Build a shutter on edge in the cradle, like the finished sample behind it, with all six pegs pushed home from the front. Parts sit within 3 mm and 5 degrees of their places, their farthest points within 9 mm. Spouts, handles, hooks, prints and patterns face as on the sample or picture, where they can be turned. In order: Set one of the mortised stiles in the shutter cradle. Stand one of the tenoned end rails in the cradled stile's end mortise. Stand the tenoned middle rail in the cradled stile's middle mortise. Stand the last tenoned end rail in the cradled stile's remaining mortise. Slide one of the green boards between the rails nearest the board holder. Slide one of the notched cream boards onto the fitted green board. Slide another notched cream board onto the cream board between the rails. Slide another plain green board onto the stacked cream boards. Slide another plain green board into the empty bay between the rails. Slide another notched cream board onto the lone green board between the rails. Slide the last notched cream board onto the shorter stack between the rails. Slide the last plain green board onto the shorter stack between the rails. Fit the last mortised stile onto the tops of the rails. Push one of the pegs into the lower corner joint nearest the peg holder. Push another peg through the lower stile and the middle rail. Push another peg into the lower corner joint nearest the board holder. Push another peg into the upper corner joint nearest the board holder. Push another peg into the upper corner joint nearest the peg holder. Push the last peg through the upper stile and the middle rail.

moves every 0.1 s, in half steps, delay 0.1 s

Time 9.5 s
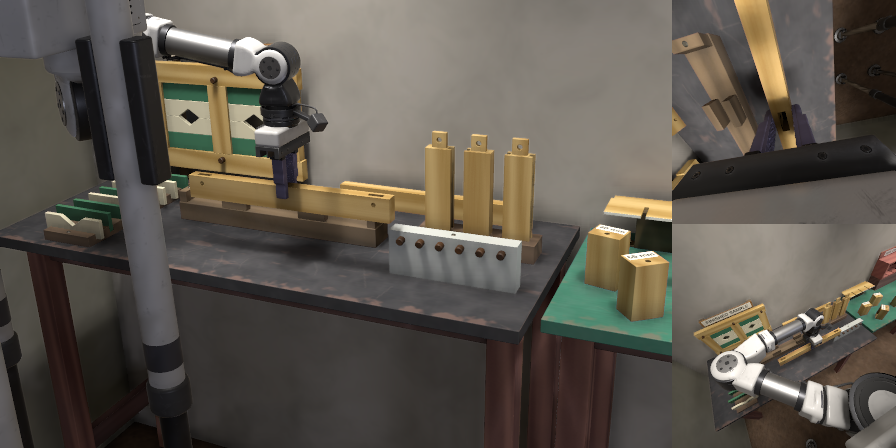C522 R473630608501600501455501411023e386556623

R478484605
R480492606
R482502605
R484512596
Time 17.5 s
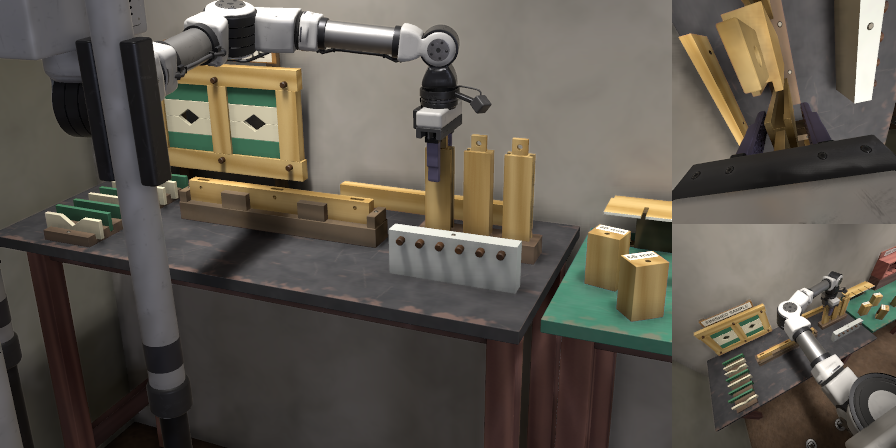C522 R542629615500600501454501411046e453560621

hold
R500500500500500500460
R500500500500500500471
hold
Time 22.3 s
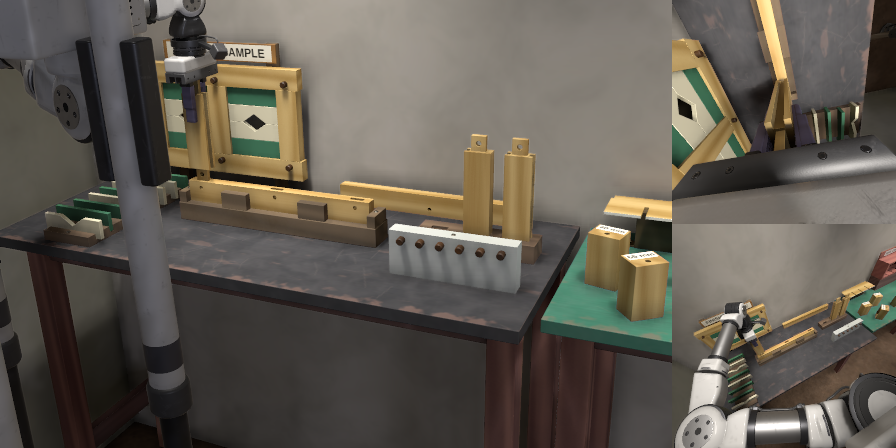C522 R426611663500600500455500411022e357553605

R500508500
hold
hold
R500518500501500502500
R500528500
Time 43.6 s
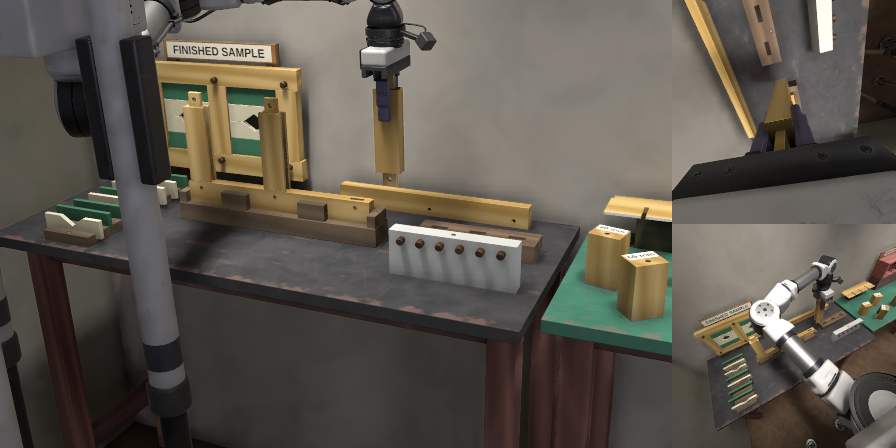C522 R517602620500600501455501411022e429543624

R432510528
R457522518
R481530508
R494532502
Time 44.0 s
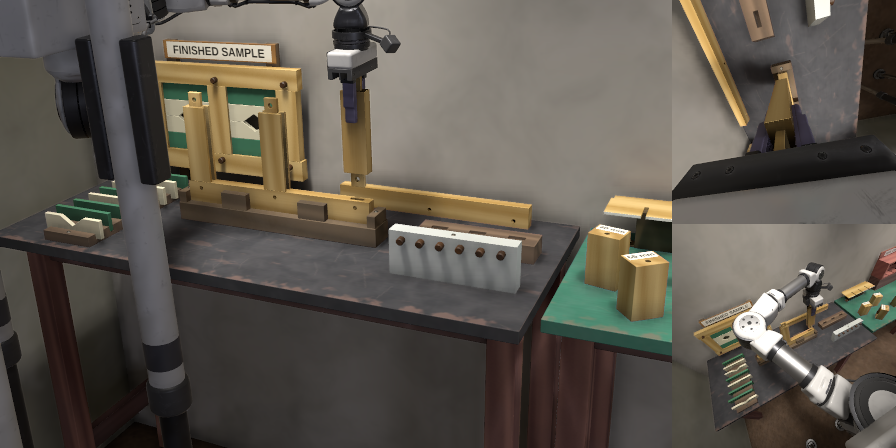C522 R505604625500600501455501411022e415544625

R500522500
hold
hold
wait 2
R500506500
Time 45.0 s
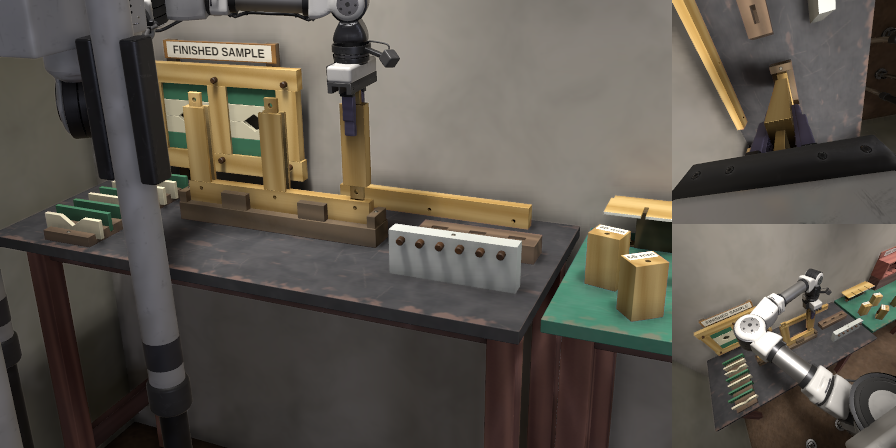C522 R505610625500600501455501411022e415547626

R500510500
hold
hold
R500520500
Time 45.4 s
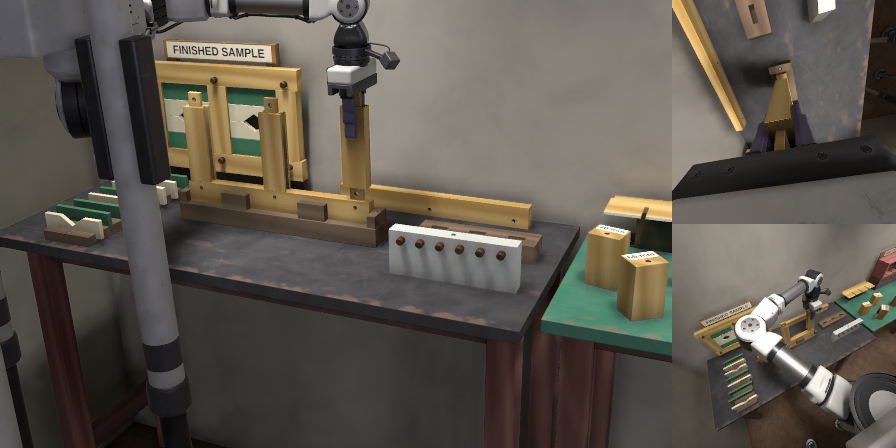C522 R505611625500600500455500411022e415547626

R500530500
R501538502
R501544502
R502550503
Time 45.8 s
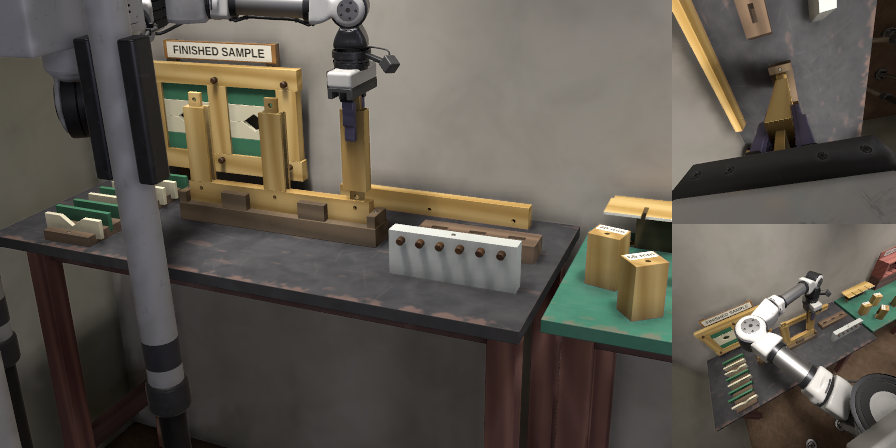C522 R505613625500600501455500411022e415548627

R501548502
R501540502
hold
hold
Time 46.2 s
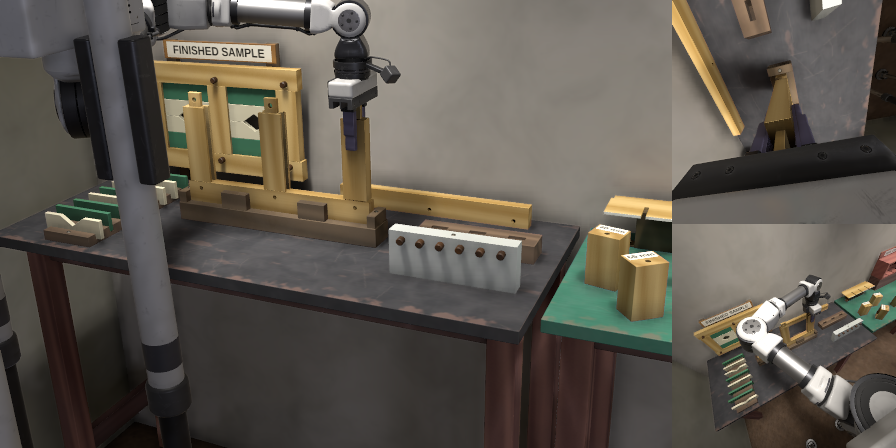C522 R505617625499600500455500411022e416550627

hold
R501526502
R501530502
R502532503
R502534503
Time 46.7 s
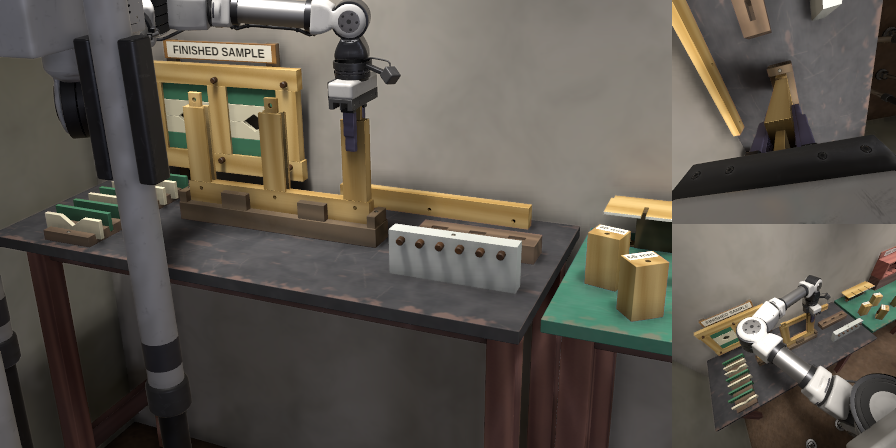C522 R505617625499600500455500411022e416550627

hold
hold
R501518502
R500504500500500500524
R500500500
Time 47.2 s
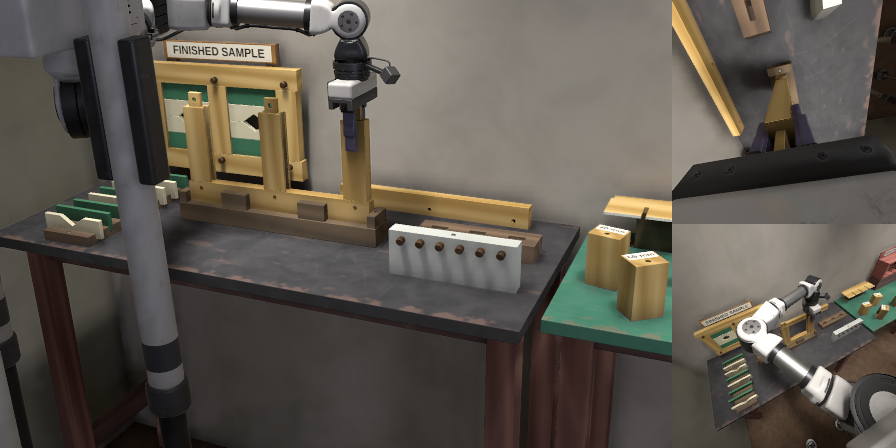C522 R505617625499600500455500411022e415550627

hold
hold
hold
hold
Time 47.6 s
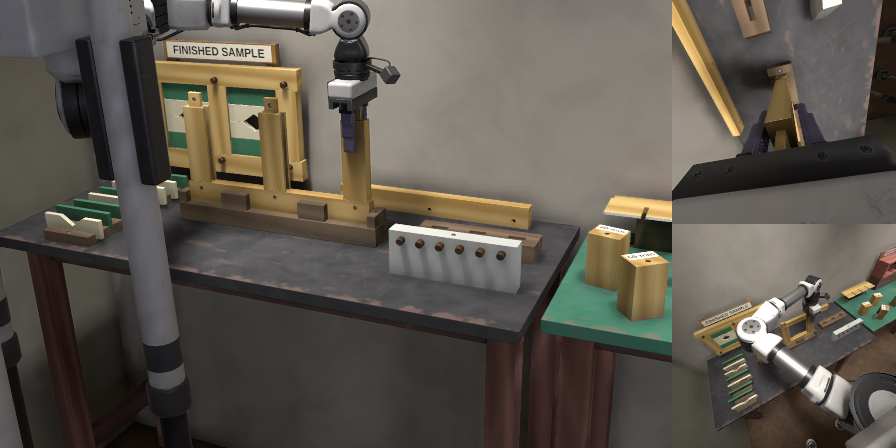C522 R505617625499600500455500411044e415550627

hold
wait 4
R500476500
R500448500
R500418500
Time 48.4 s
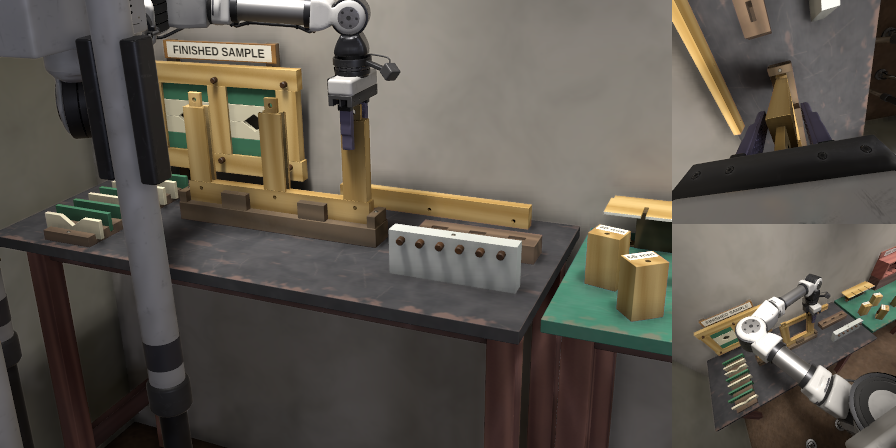C522 R505614625500600500455500411046e415549627

R498404501502500499480
R496410501
R489428498
R465454497499500498500
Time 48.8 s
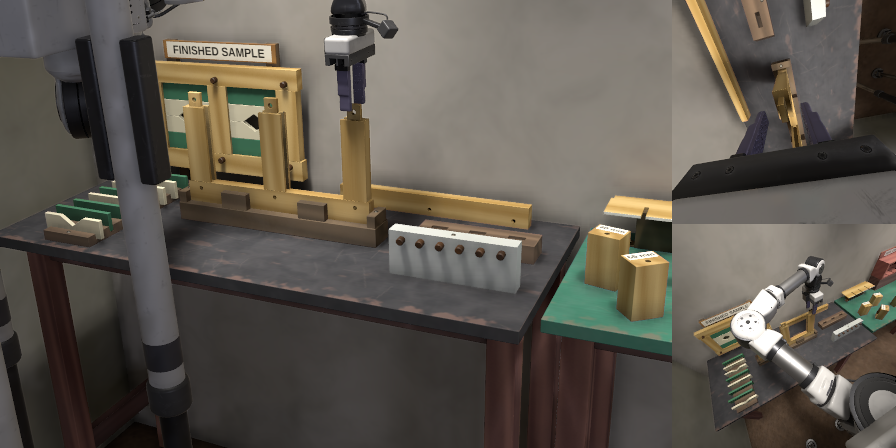C522 R504596625500600501455501411046e414541625

R435474499498500497500
R409490507498500497500
R396500513497500495500
R391508519497500495500
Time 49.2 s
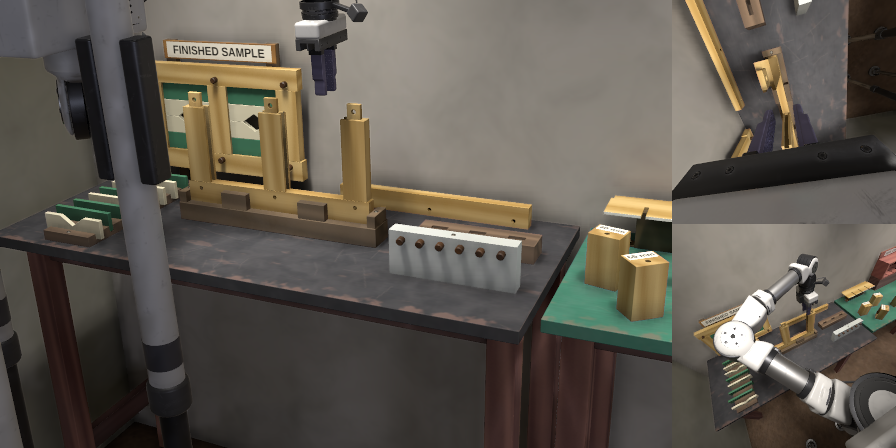C522 R490591626502600500455501411026e401538622

R388512523497500495500
R390514526
R393516529498500497500
R393518534498500497500
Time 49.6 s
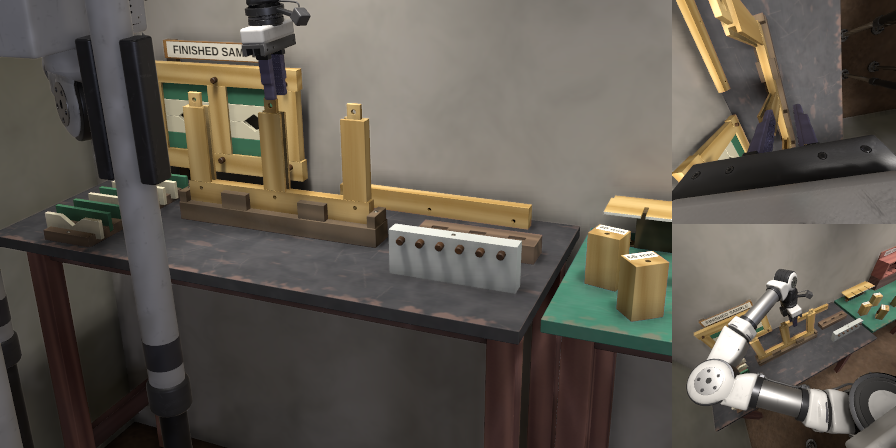C522 R467593631506600498455501411026e378543616

R393520537497500495500
R395522537
R397526540498500497500
R399528542498500497500
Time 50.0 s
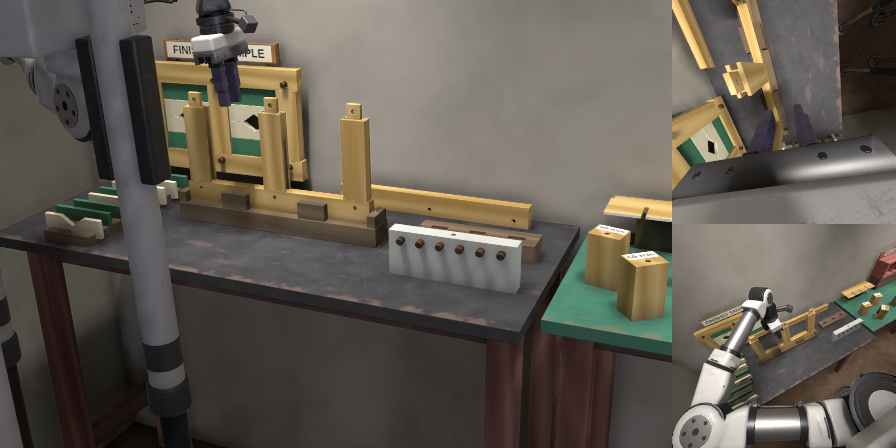C522 R445597638509600496455501411026e359550606

R400530544498500497500
R401532545498500497500
R404536546497500495500
R406538549499500496500
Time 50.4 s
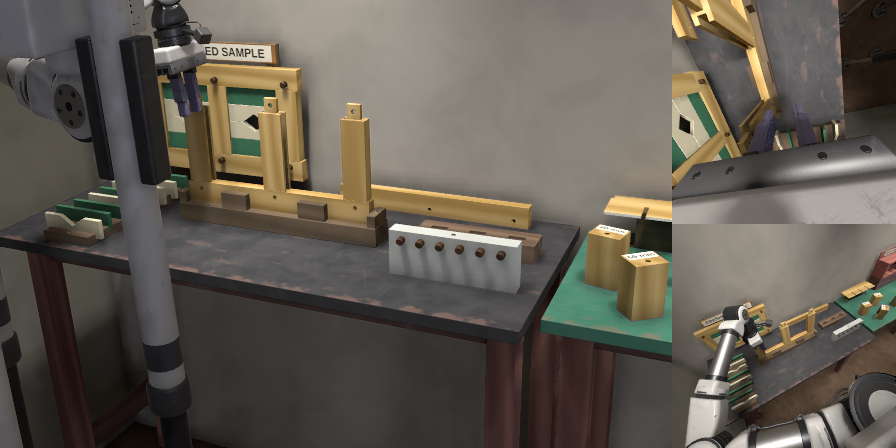C522 R424604648513599494455501411026e348558597

R408542550499500496500
R411546551498500497500
R413552554498500497500
R419558555499500496500
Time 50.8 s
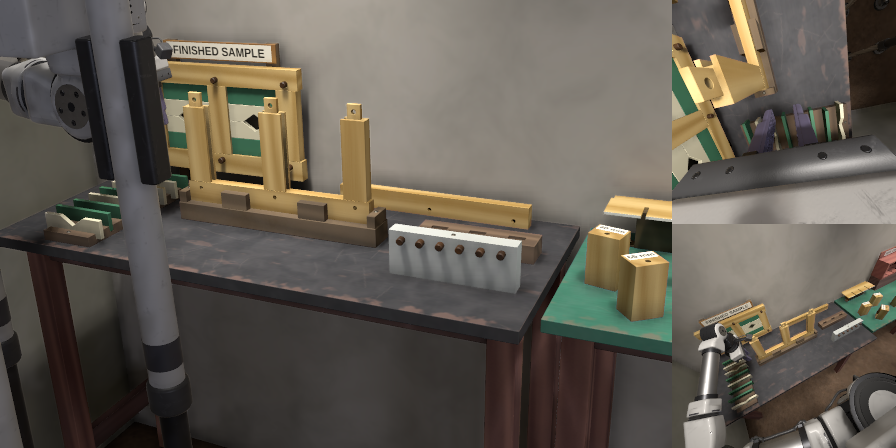C522 R405613658516598492455500411026e343565591

R423564555499500496500
R432572554498500497500
R444578553498500497500
R460582545499500496500
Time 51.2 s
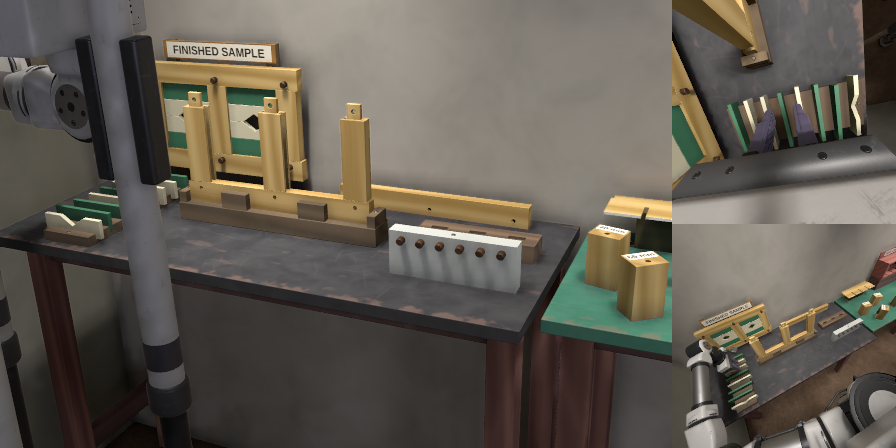C522 R390627670520598490455500411026e343573592

R472582535
R487566520
R497548509
R501524502500500500500
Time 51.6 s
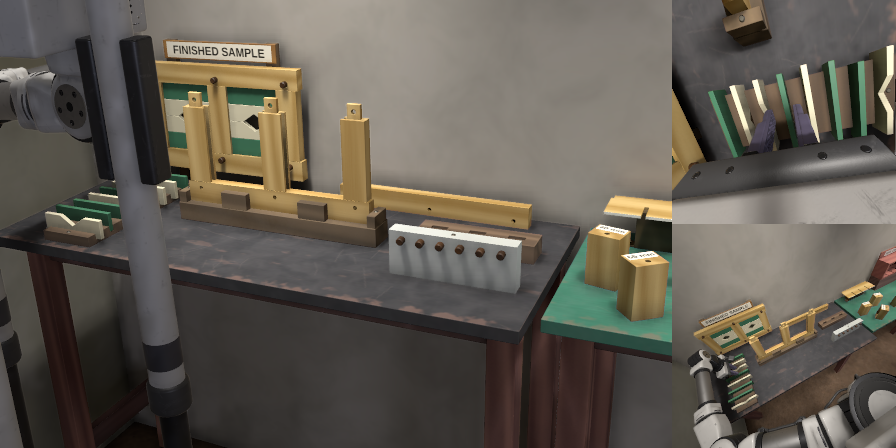C522 R385642676521597490455501411026e346580595

hold
R500500500
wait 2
R500522500
R499544498
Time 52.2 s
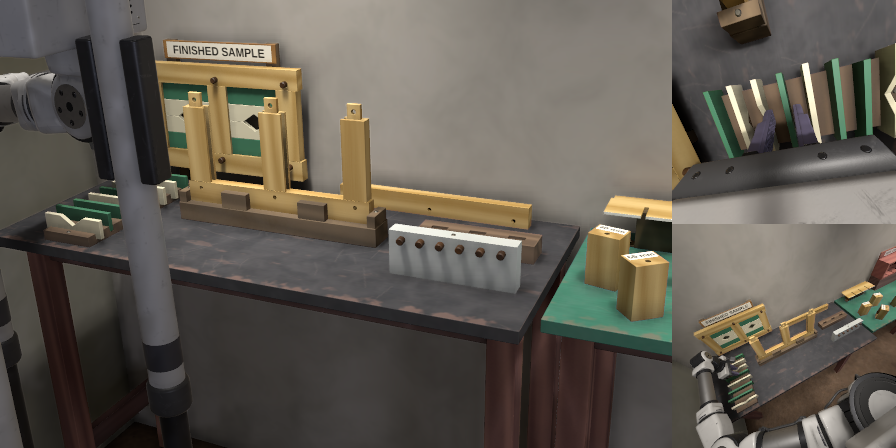C522 R385644676521597490455501411026e347582595

R501554497
R499546498500498500500
R499526498
R500510500
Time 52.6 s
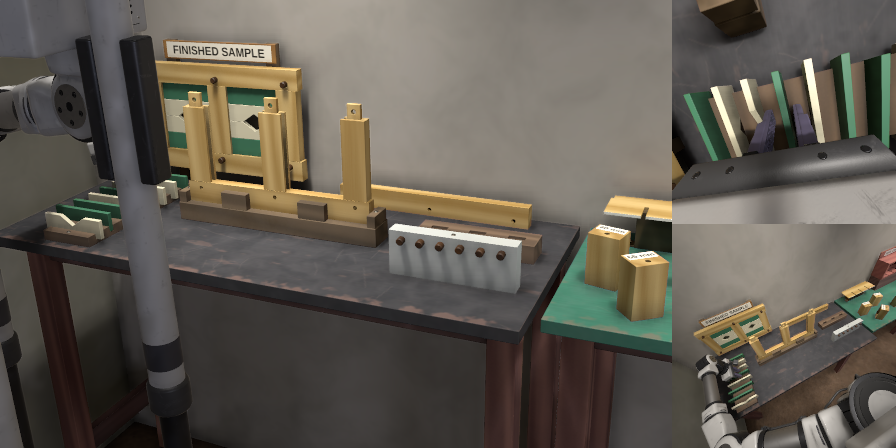C522 R385653675521597490455501411026e348586595

hold
R500500500500500500474
hold
hold
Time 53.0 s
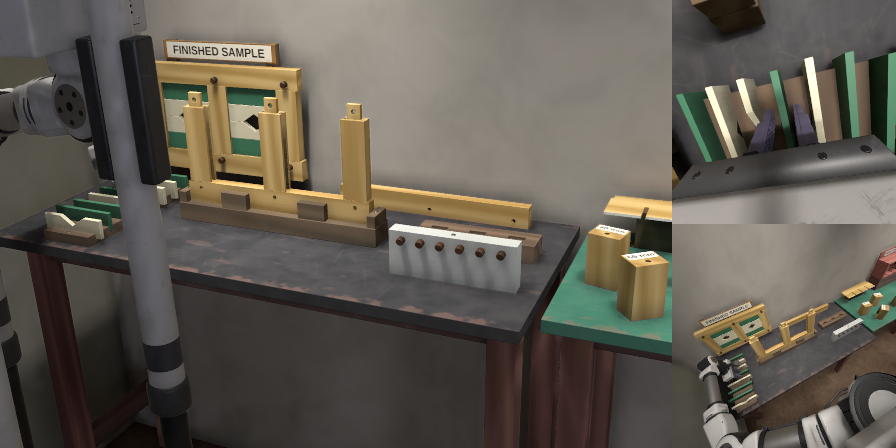C522 R385654675522597490455501410026e348587595

hold
hold
hold
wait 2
R500478500
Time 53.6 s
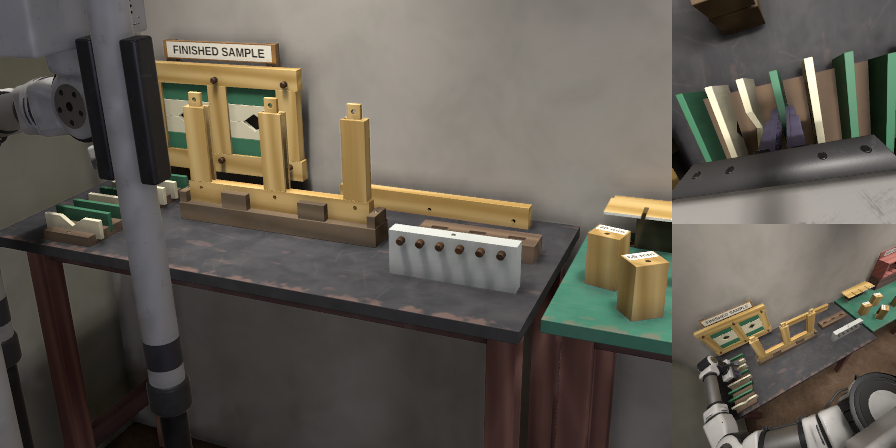C522 R385654675522597490455501411008e348587595

R503454498
R513426491
R524412482
R534404475
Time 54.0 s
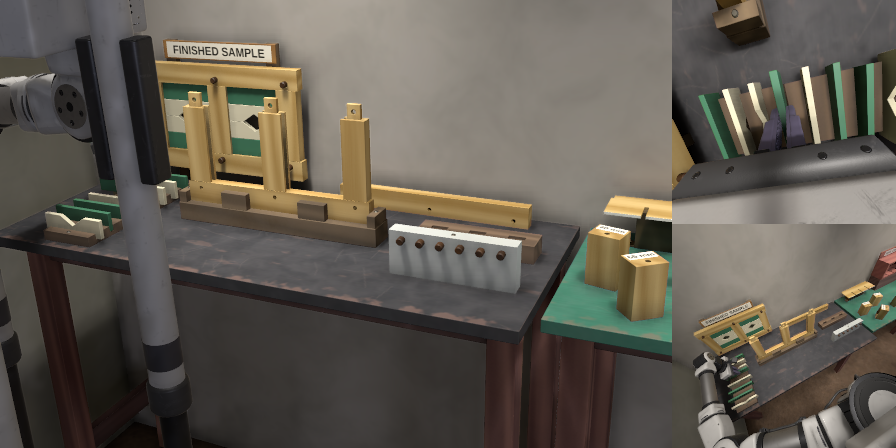C522 R387644674521597490456501410008e346583594

R544404472
R551406469
R558410467e498466501
R561414465
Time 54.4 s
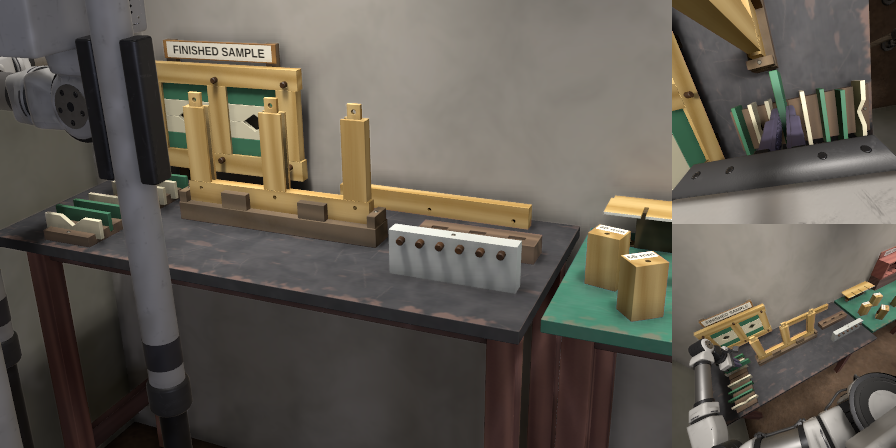C522 R396624668521597490456501410008e344573593

R565416467
R567420468
R572424468
R576428467
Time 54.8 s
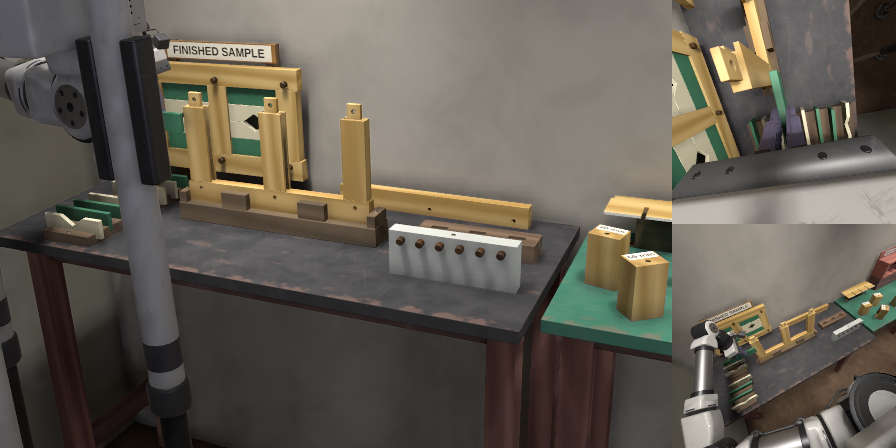C522 R409607661521597491456501410008e345566594

R582432468
R587438472
R591446474
R596456478
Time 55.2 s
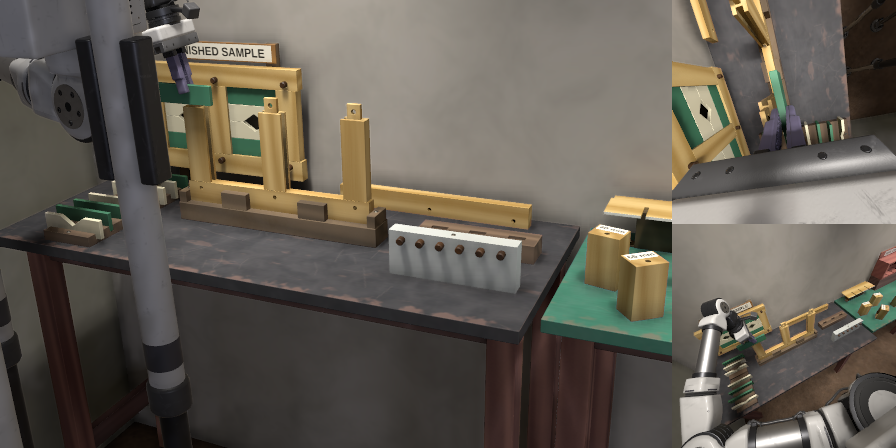C522 R427593655521597490456501410008e350558599

R598464482
R589482490
R570498497
R543520503
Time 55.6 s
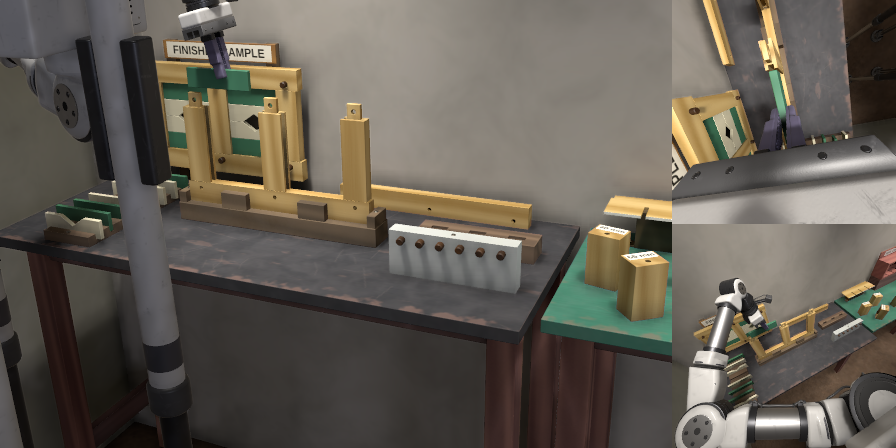C522 R446587652521597490456501410008e359552607

R520536501
R506542501
R500536500
R498522501
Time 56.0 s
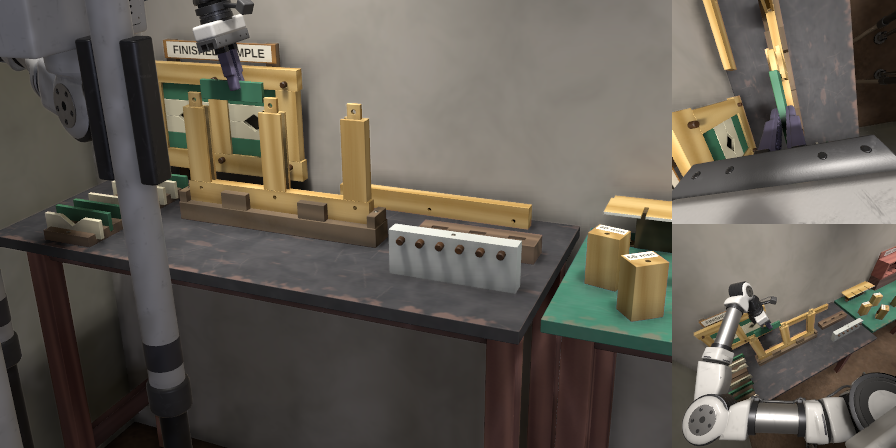C522 R450594652522597490456501410008e362554610

hold
hold
R500500500
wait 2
R500502500
R498508501
R498514501498502501500
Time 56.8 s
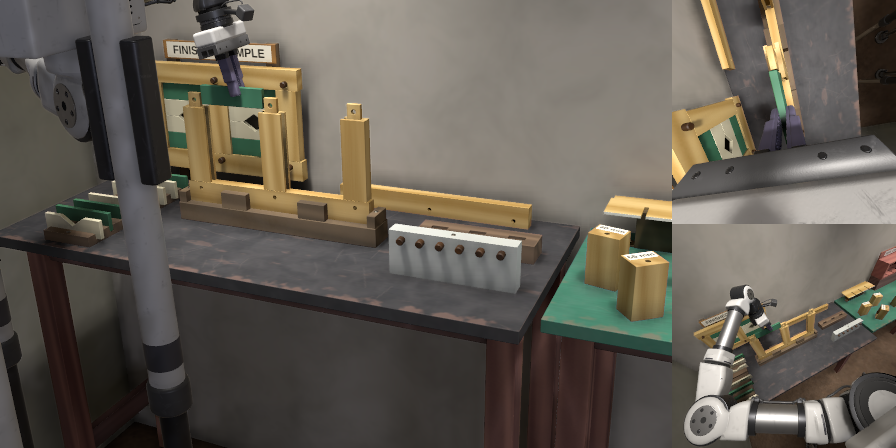C522 R450596652522597490456501410008e362556610

R500518500
R500514500500500500500
hold
hold
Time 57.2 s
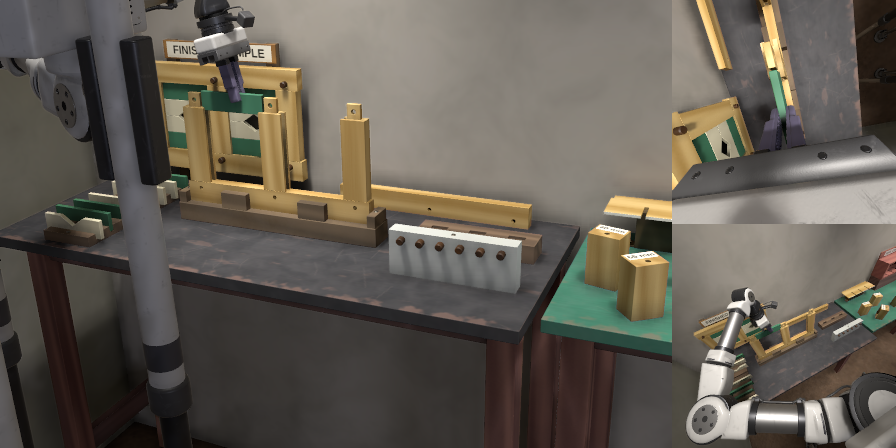C522 R449599652521597490455500411008e362558610

hold
hold
R500522500
R500546500
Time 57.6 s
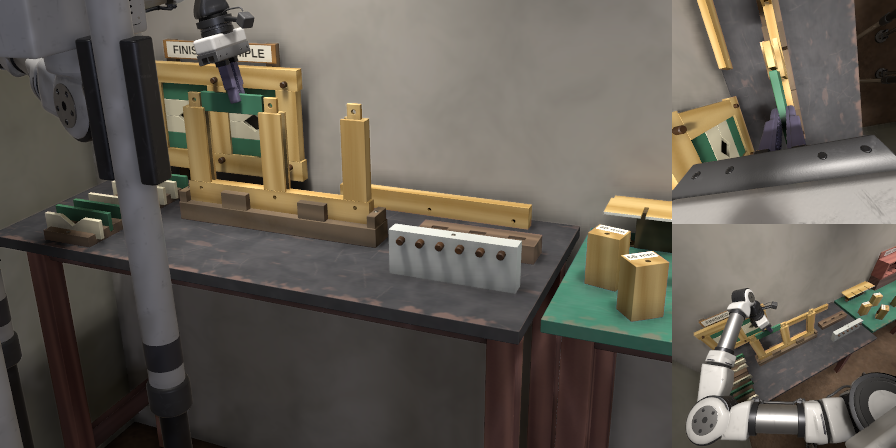C522 R449599652521597490455501411008e362558610

R500570500
R500582500
R500588500
R500588500
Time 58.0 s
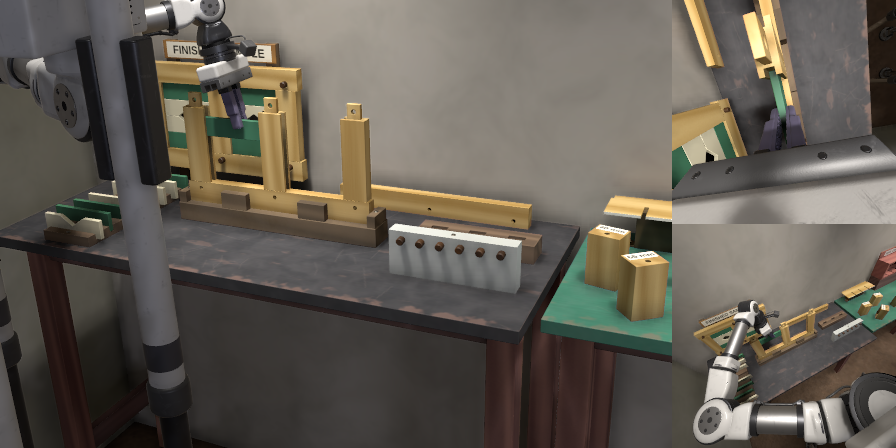C522 R449614652521597490455501411008e361564610

R500586500
R500582500
R500566500
R500548500
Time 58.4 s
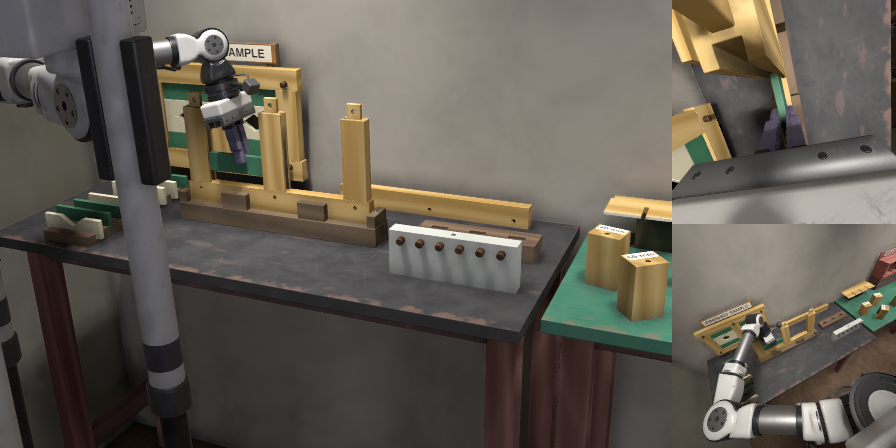C522 R449632652521597490455500411008e360573610

R500524500
hold
hold
R500502500498500501516
hold
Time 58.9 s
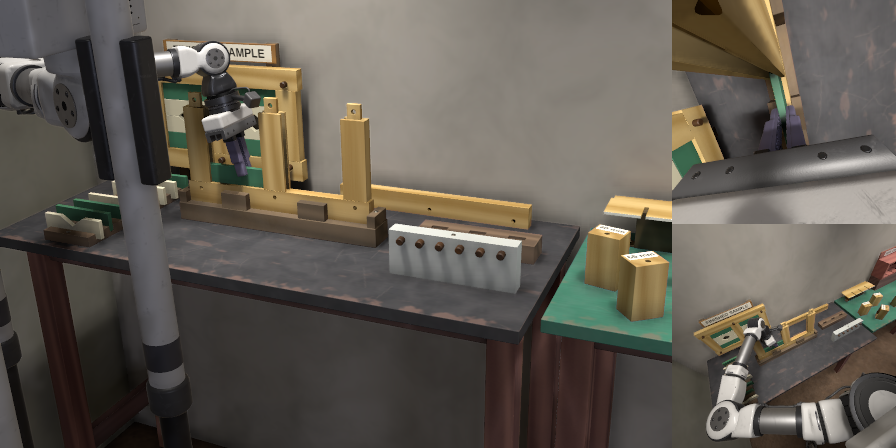C522 R449636652521597490455501411008e361576610

R500502500500500500500
hold
hold
hold
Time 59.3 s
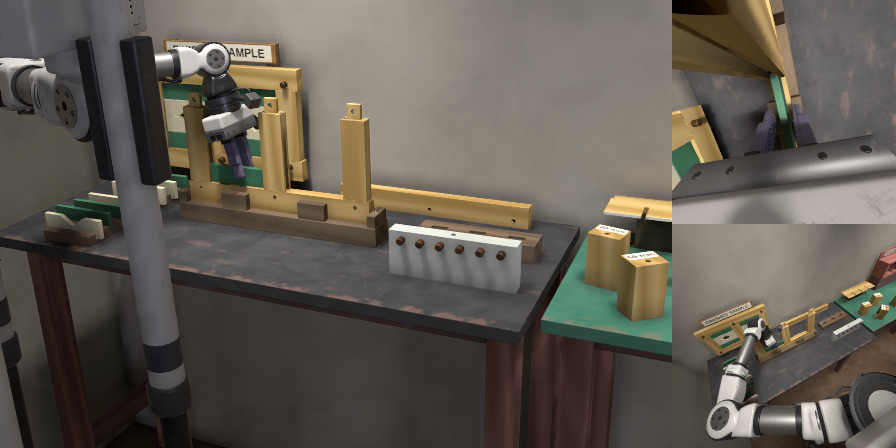C522 R449637652521597490455500411024e361576610

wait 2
R500476500
R500450500500500500503
R498422501
R498402504
